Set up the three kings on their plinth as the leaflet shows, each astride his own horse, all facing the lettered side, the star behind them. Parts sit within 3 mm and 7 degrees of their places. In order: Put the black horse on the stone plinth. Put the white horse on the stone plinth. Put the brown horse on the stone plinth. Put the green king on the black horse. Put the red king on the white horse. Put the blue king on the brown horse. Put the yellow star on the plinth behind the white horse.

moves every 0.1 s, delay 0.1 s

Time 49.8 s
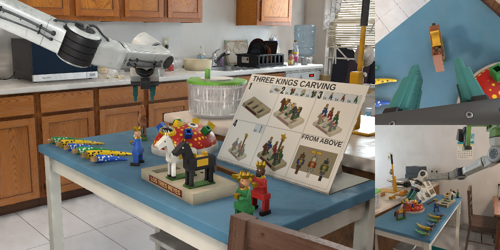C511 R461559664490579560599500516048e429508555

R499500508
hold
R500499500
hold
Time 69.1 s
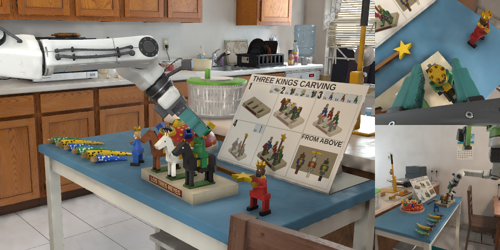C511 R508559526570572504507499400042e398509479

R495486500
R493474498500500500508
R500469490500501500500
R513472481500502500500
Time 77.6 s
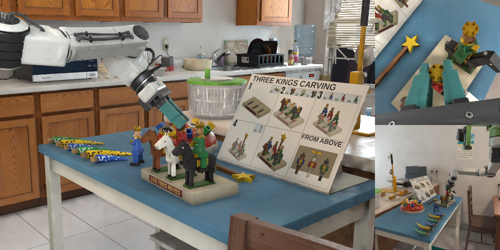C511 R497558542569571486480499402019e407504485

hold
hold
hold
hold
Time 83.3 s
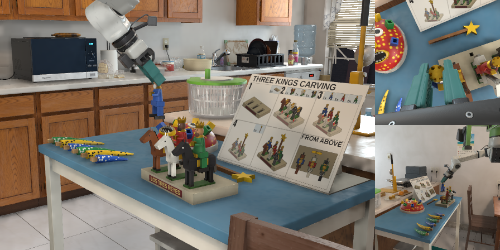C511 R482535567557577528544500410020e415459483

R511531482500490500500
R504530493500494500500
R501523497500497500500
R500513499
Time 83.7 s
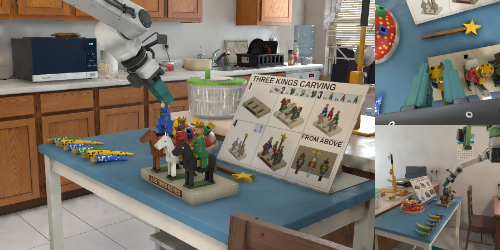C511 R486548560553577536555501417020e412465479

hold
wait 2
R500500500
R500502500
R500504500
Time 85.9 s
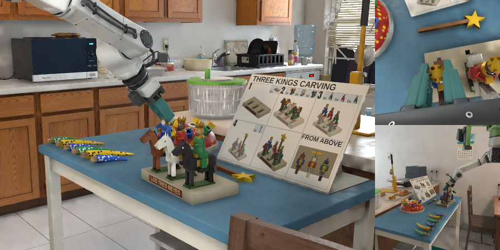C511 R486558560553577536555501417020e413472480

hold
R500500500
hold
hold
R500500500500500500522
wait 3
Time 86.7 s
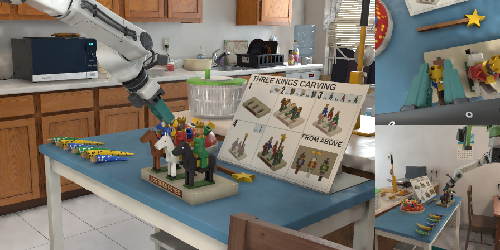C511 R486558560553577536555501417020e413473480

hold
hold
hold
hold
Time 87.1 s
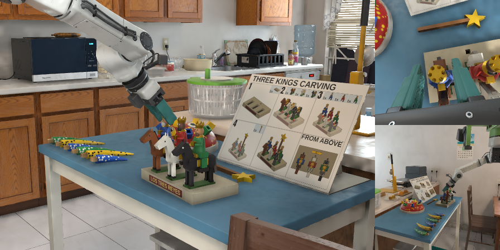C511 R486558560553577536555501417042e413473480

R498494499
R495484497
R493475496
R493470495
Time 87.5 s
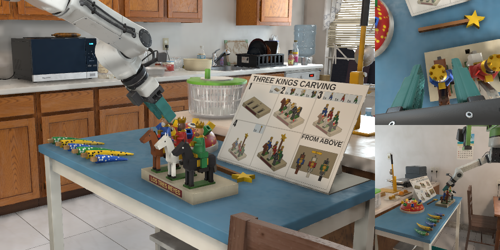C511 R485554559553577536555501417042e411469478

R493472495
R494477496e494480496
R496486498
R498494499
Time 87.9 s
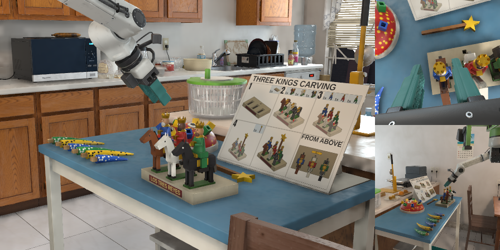C511 R482543557553577536555501417042e408461476

R500498500
hold
hold
R499500500
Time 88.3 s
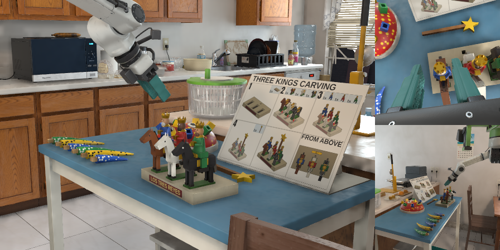C511 R482543557553577536555501417042e408460476

hold
B499500505
B497501518
B495502534
B493503547
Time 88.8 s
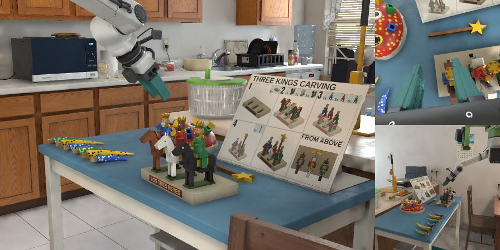C511 R482543566551577538559501419042e410461480

B491503555
B491503557
B492503551
B494502538
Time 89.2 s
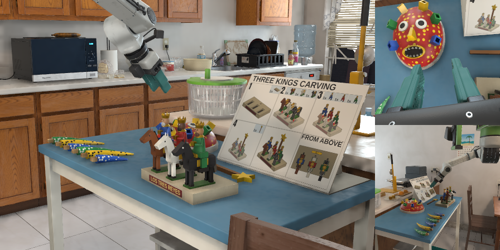C511 R480543604544577546571501430042e423461506

B497501521
hold
B503498502
B507496500
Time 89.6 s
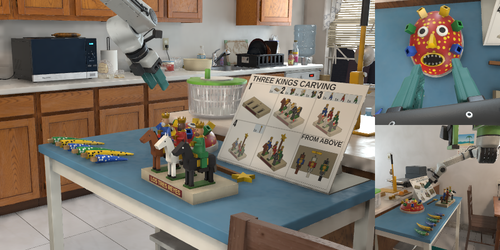C511 R478543616542577548575501434042e427460518

B511494499
B514492499
B517491499
B521489499
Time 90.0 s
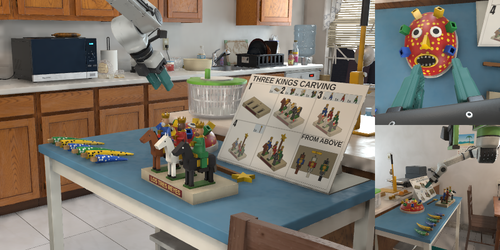C511 R483543611542577548575501434042e431461515

B524487499
B526486499
B528484500
B531483500
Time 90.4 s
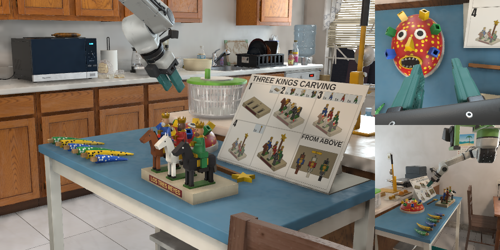C511 R492543602542577548575501434042e440461506

B533482499
B534481499
B535481500
B536480500
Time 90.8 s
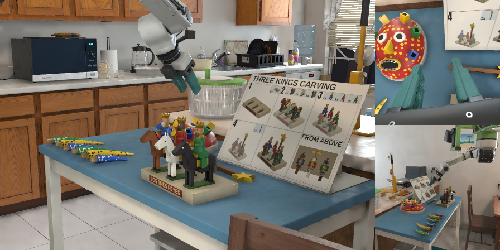C511 R504543590542577548575501434042e451461494

B537480499
B537480499
B536480499
B535480499
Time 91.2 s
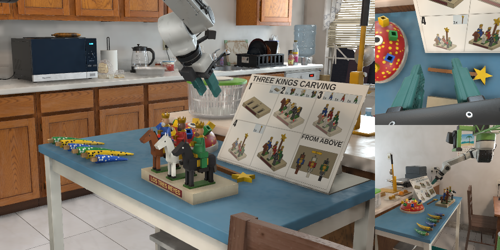C511 R518543577542577548575501434042e465461481

B535481500
B534482500
B532482499
B529483499
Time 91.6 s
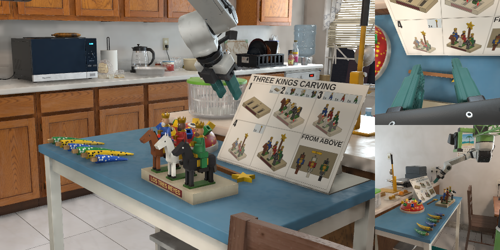C511 R530543564542577548575501433042e477461468

B527485500
B525487500
B522488500
B519489500
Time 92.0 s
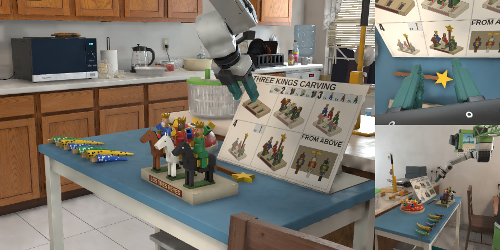C511 R540543554542577548575501433042e487461458

B516491499
B513493499
B509495500
B505497500
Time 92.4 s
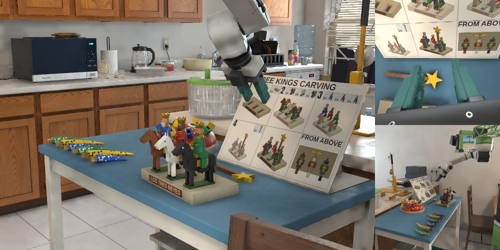C511 R545543549542577548574501433042e493461452

hold
hold
R499500501500500501510
R499505502503503504500
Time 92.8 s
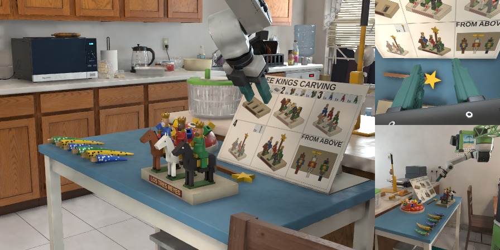C511 R546543548542577548574501433042e494461451

R498510504506506509500
R496514506509509514500
R495516508510511518500
R495517507511512520500
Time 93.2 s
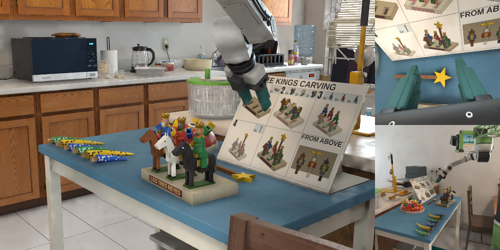C511 R544548551533578552563523426052e495469451

R495516507511513521500
R495515507510513522500
R494514508508513523500
R495514507507513523500
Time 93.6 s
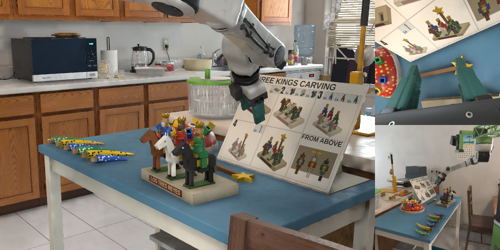C511 R542555554518579559536550422052e493483451

R495514506507513523500
R495513506506513524500
R495512506505513524500
R495512506503513524500
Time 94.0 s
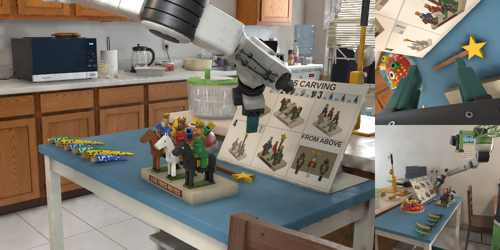C511 R541560556504577563505563423052e493491453

R495513506502513524500
R495513506502513525500
R495513505501512525500
R495512506499511525500
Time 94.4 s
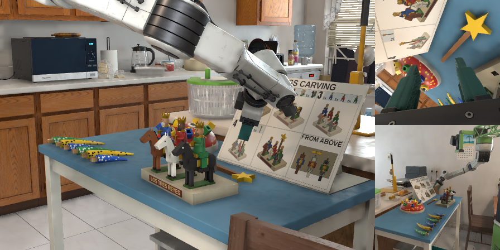C511 R539566558489573567467561428052e494498458

R495513506498511525500
R495514506498511525500
R494514506497511525500
R494514506495510525500
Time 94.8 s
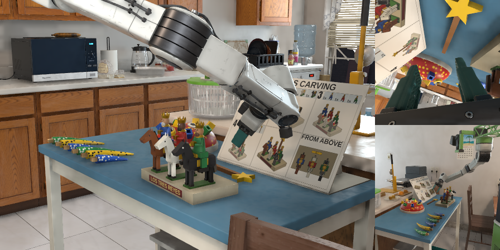C511 R536571561473568568436541435052e495503465

R495515506495509524500
R496514506495508521500
R496513505495507518500
R497510504496505513500
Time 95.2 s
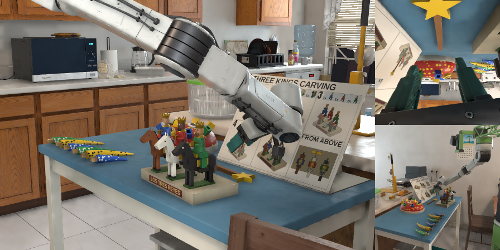C511 R534578563460561568419512442052e497508476

R497508504497503509500
R498505502498502505500
hold
hold
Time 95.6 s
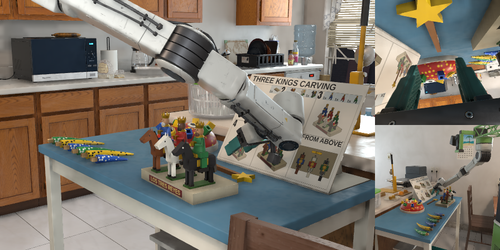C511 R533581565456559568416500446052e497511481

hold
R499506502
R498513504
R496521507
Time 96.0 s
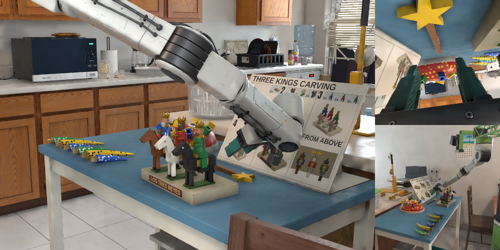C511 R533582565456559568416500446052e497511482

R496525507
R496524507
R496521506500500500460
R496517505500500500460
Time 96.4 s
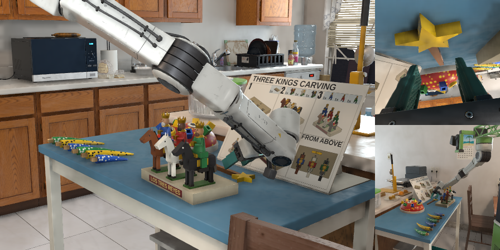C511 R532592568456559568416500446052e495517489

R498512503500500500460
R499506501
R499501500500500499460
R500500500500500499462
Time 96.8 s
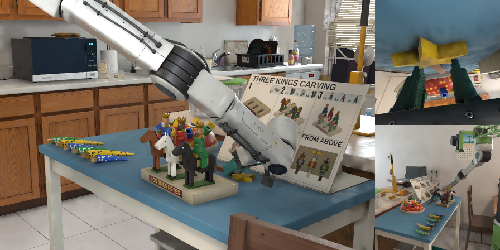C511 R531597569456559568416500445033e494521494

hold
hold
hold
hold
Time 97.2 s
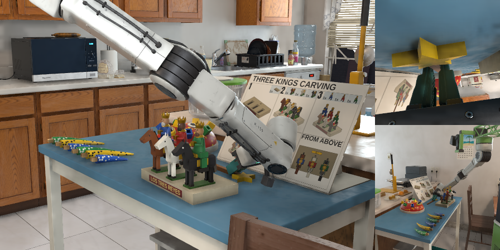C511 R531597569456559568416501445011e494521493

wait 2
R500486500
R500473500500499498500
R501467499502497490500
R501469500504494481500
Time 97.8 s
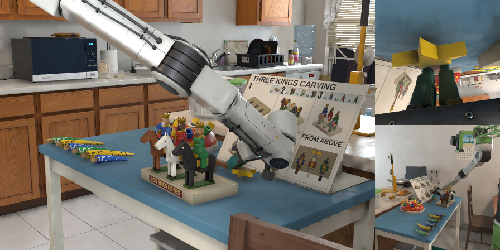C511 R531591569457560568416501445011e495517488

R502470499504492476500
R502471499503491475500
R502473499502491475500
R502475499501490474500
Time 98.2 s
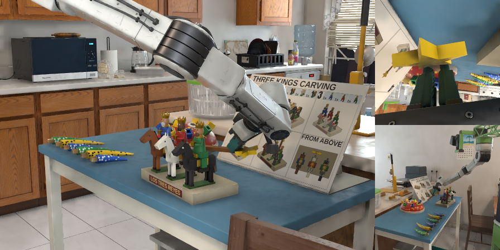C511 R532579569470568566428529437011e497507474

R501477498500490474500
R499478497499489475500
R497479496498489476500
R495480495496488476500
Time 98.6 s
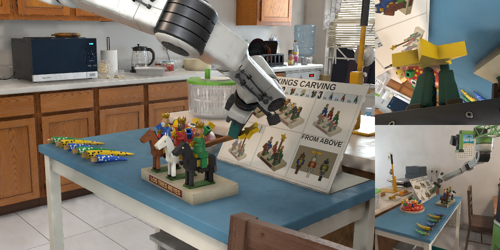C511 R532569568488577563454552428011e498495465

R492482493495488476500
R490483492494488476500
R487486490493487477500
R486488490492487478500
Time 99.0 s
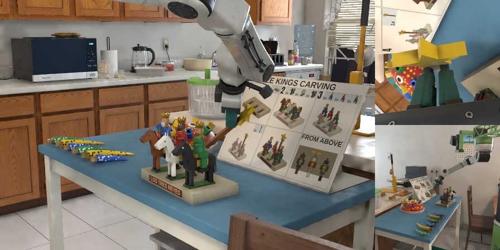C511 R529560565509582556492557418011e501471462

R484491490491488479500
R484492489490488481500e502468512
R484494488489488481500e497495494
R483495486488488480500e497504492
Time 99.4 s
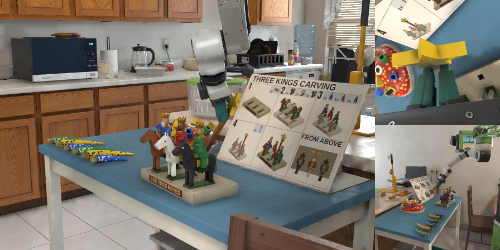C511 R522557560524584548523543413011e502457466

R481494487487488479500e500499500
R480493486486488480500e502495506
R480494486487489482500e502498508
R481496487488491485500e503500509
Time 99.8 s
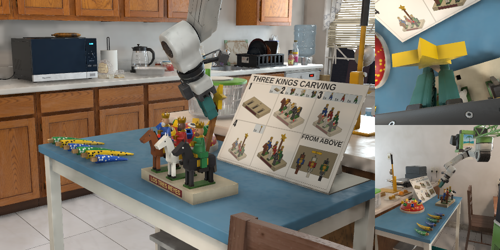C511 R513554554541583538548516414011e502456467

R485502491491494490500e505502510
R492509495495496495500
R496510498
hold
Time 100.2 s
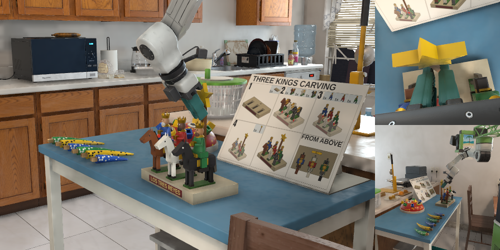C511 R508556551548581533556501417011e504458470

hold
R500500500
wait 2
R500500500500500499500
R500501500
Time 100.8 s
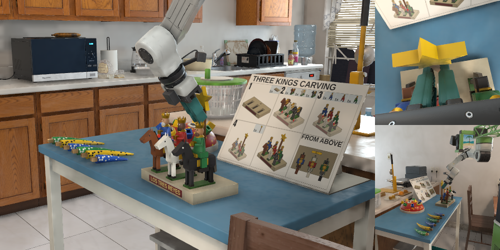C511 R508557551548581533556501417011e504459469

R500503500
R500504500
R500505499
R500505499
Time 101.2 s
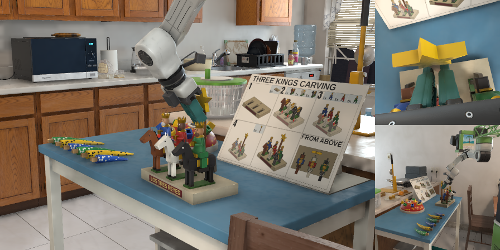C511 R508558551549581533556500417011e504460469

R500505500
R500505500
R500505500
R500505500e501503503
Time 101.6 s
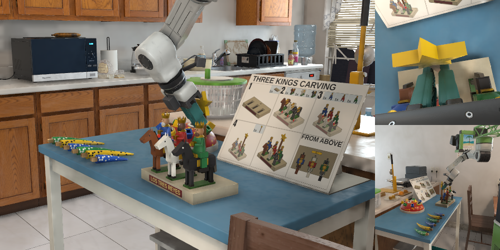C511 R508560551549581533556500417011e504463469

R500505500
R500505500
R500505500
hold
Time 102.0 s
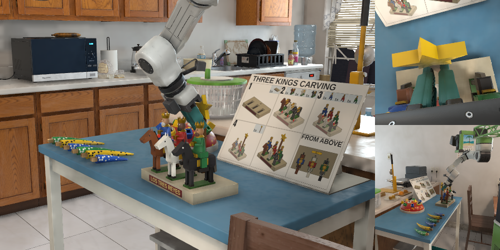C511 R508563551549581533556500417011e504465470

R499501500
hold
hold
R500500500499501500509
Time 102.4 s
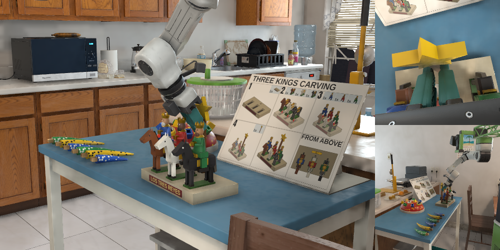C511 R508563551549581533556500417011e504465470

hold
R500500500500500500500
hold
R500500500500500500509
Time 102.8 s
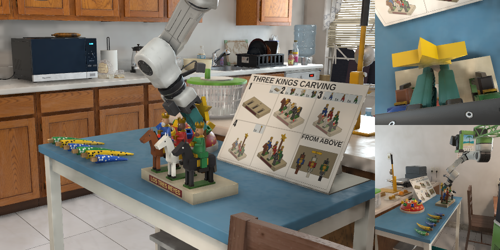C511 R508563551549581533556500417011e504466470

R500500500500500500509
R500500500500500500509
R500500500500500500510
R500500500500500500506
hold
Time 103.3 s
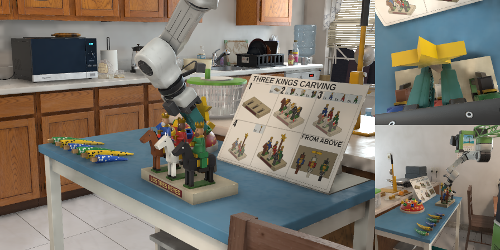C511 R508563551549581533556500417021e504466470

hold
hold
hold
hold
